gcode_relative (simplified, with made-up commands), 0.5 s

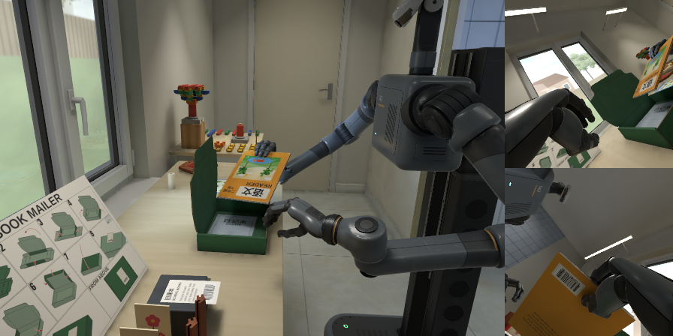R 488 -218 909, 29 95 -10, -5 12 99, 1, tips 17 40 122, 25 59 125, 6 56 125, -13 55 121. L 441 267 868, 65 -40 -64, -54 35 -77, 20, tips 17 -29 123, 25 -65 125, 6 -65 124, -14 -65 121. Base. Camera 467 1025 1242, 5 -96 -29, -100 -6 1

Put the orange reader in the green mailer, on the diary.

T1 G91 G1 X54.3 Y64.1 Z-18.9 A-2.0 B-1.3 C16.0 S0.0
T1 M100 (thumb) -1.0 -1.1 1.0
T1 M100 (middle) 0.0 -1.2 -0.2
T2 G91 G1 X0.0 Y0.0 Z0.0 A0.0 B0.0 C0.0 S20.5
